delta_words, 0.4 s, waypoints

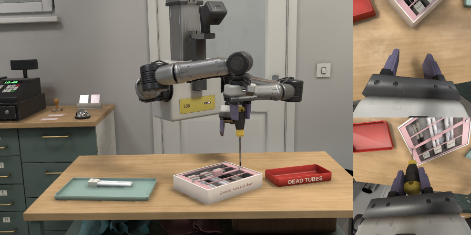R 202 269 1356, 0 100 0, -94 0 -33, 31. L 194 370 1553, -19 76 -62, -96 -1 28, 56. Base. Camera 496, -1 19 98, 100 3 0

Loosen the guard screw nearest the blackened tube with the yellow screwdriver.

R right 2 up 1 near 1 cw 50 close 10 L right 0 B500500500
